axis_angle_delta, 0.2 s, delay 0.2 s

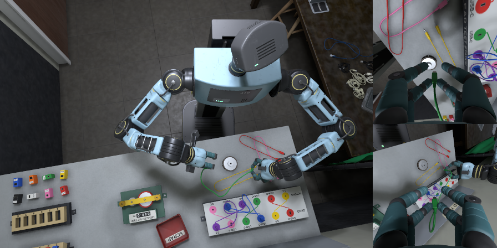R 384 -105 362, 10 57 -81, 14 80 58, 24, tips 19 -20 131, 19 20 131, -19 12 131, -19 -12 131. L 406 134 176, -3 -23 -97, 99 -13 0, 23, tips 19 20 131, 19 -20 131, -19 -12 131, -19 11 131. Base. Camera 453 -190 1209, -25 0 -97, 0 100 0

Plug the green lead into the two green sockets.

right position: 0.2 -1.3 -7.4; rotation: -0.38 -0.44 0.81 32.4; gripper: 2.4; index: 0.0 0.0 0.0; middle: 0.0 -1.5 -0.7; ring: 0.0 1.5 -0.7
left position: 0.0 0.0 0.0; rotation: 0.83 0.56 0.00 0.2; gripper: 2.3; thumb: 0.0 -0.1 0.0; index: 0.0 0.0 0.0; middle: 0.0 1.6 -0.8; ring: 0.0 -1.6 -0.8
base: 0.0 0.0 0.0
